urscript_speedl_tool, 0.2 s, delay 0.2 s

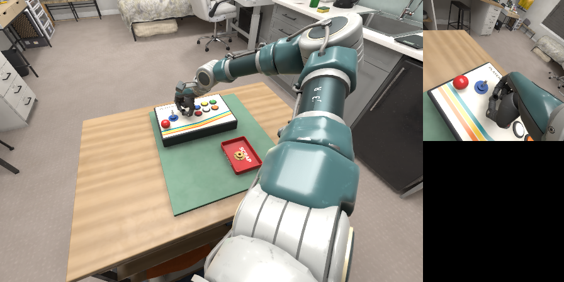R -109 481 585, -13 98 -12, -69 0 72, 4, tips 18 32 106, 18 59 108, 6 44 71, -10 40 63, -21 39 57. Head -56 47. Camera 557, 0 74 68, 100 0 0

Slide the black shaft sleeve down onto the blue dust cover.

speedl(in_tool([0.089, 0.045, -0.051, 0.00, 0.00, 0.00]), a=5)
rq_move(254)
set_thumb([0.000, 0.000, 0.000])
set_index([0.000, 0.000, 0.000])
set_middle([0.000, 0.000, -0.009])
set_ring([0.000, 0.000, -0.006])
set_little([-0.004, 0.000, -0.006])
set_head([0.00, 0.00])
